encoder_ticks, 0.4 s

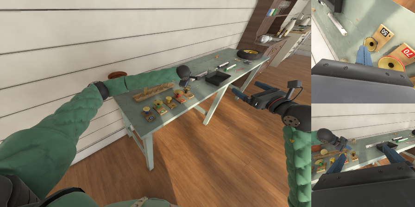R joints 4 35 17 143 -132 57 -3, 629 -354 263, 93 35 -7, 36 -92 18, 110. L joints 75 22 -77 98 -137 69 -39, 878 -123 110, 62 -31 -72, -65 32 -69, 0. Torso joints 600. Camera 144 9 545, 73 12 -67, 15 -99 0
2098,2448,2240,3674,541,2698,2014,110,2896,2295,1168,3166,491,2833,1607,0,600

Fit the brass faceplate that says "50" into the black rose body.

2098,2448,2240,3674,541,2698,2014,110,2887,2292,1162,3158,476,2822,1608,0,600
